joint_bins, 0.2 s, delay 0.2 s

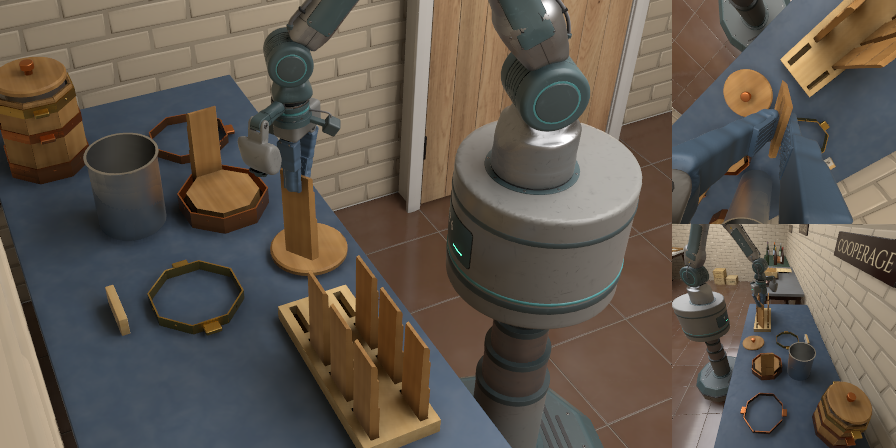R joints -1 20 121 1 39 41, 473 9 262, -1 1 -100, 65 76 0, 8. Torso joints 266. Base. Camera 607 1327 1247, -12 -77 -63, -99 16 -1

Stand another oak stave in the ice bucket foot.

140 137 112 128 135 68 1 128 128 128 128
